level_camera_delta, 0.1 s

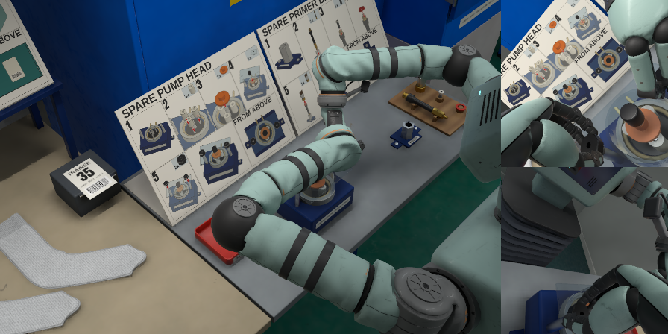R 166 1029 1043, -1 100 -1, -3 -1 -100, 15, tips 19 27 104, 14 55 105, 0 53 104. L 78 1027 959, -1 100 1, 75 1 -66, 16, tips 13 -25 104, 23 -52 105, 4 -56 105. Base. Camera 1160, -2 71 70, 100 3 0

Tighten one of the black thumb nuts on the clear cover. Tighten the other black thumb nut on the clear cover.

R499500501501526500486t497535480i503476490m504484491 L499500500500526500486t505464480i494518492m500522489 B500500500
